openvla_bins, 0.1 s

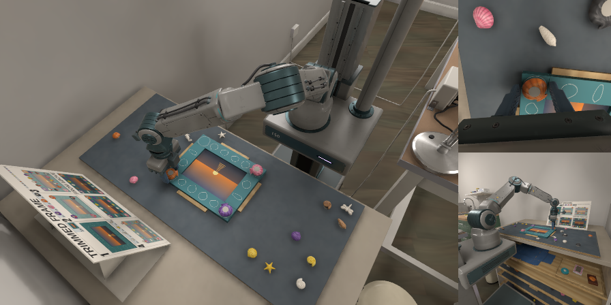R -193 66 970, 4 59 81, 42 -75 52, 50. Base. Camera 864, -4 -58 -82

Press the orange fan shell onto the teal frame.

128 124 122 128 128 128 115 128 128 128
